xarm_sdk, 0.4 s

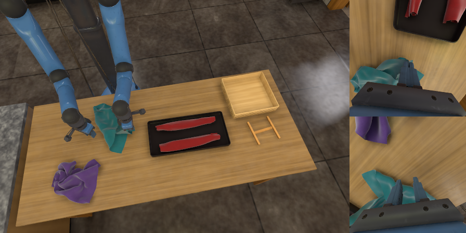R 569 -30 92, 0 0 -100, -49 -87 0, 30. L 579 200 111, 0 0 -100, 100 1 0, 2. Base. Camera 1044 388 1121, -44 5 -90, 16 99 -2
right.set_servo_cartesian([568.6, -29.5, 92.1, 179.8, 0.0, -29.5])
right.set_gripper_position(271)
left.set_servo_cartesian([578.6, 200.0, 111.4, 179.7, -0.1, 90.5])
left.set_gripper_position(19)
base.move(0.0, 0.0, 0.0)

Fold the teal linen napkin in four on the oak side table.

right.set_servo_cartesian([568.4, -29.4, 91.9, 179.8, 0.0, -29.5])
left.set_servo_cartesian([537.8, 211.1, 114.0, 174.5, 0.0, 90.5])
left.set_gripper_position(27)
base.move(0.0, 0.1, 0.0)
